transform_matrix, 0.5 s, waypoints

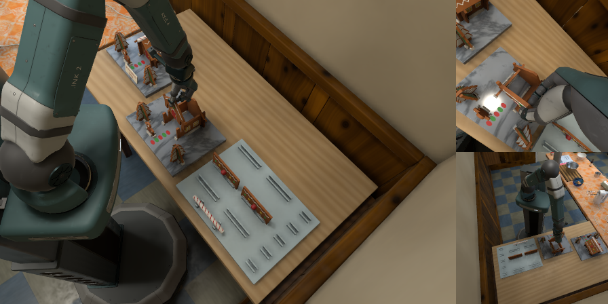R 270 334 186, -43 -27 -86, 69 52 -50, 0, tips 19 36 124, 19 50 107, 6 44 68. Base. Camera 340 -249 998, 10 45 -89, 100 -5 8
matrix: -0.589 0.687 -0.426 0.270 0.807 0.525 -0.270 0.334 0.038 -0.503 -0.863 0.186; gripper: 0.000; thumb: 0.019 0.036 0.124; index: 0.019 0.050 0.107; middle: 0.006 0.044 0.068
base: 0.000 0.000 0.000

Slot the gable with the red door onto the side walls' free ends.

matrix: -0.595 0.682 -0.426 0.261 0.803 0.533 -0.268 0.339 0.044 -0.501 -0.864 0.176; thumb: 0.020 0.040 0.123; middle: 0.006 0.044 0.069
